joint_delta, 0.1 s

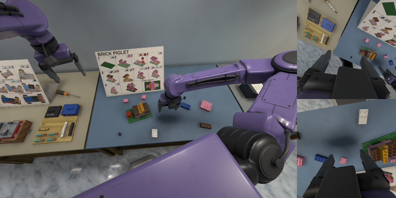R joints 121 68 41 135 -74 -80 -78, 357 -243 119, 1 0 -100, 26 96 1, 82. L joints 148 -3 14 79 18 -82 38, 561 145 339, 0 0 -100, 0 -100 0, 94. Torso joints 773. Base. Camera 115 -27 695, 50 -21 -84, -38 -92 0

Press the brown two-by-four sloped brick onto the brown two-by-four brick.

R539798426570432334472500 L501500500501500501500500 B500500500
